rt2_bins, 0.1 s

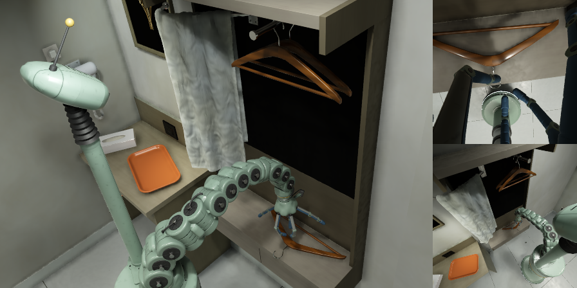R 580 146 152, 3 -4 -100, -63 -77 1, 33, tips 0 -24 191, 138 -45 165, 13 18 191, -13 18 191, -138 -45 165. Camera 86 -889 1503, 19 78 -59, 93 -34 -15

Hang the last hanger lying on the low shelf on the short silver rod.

0 134 130 121 129 128 122 175 128 127 128 128 128 128 128 128 128 128 128 128 128 128 128
